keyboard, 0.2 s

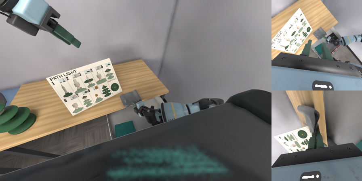R -17 614 403, -52 44 73, 18 89 -41, 3. L -206 114 310, 28 83 49, 87 1 -50, 35. Base. Head -17 49. Camera 1433, 0 75 66, 100 0 0

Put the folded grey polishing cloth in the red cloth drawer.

R> d1 r6 s2 k5 l2 x3
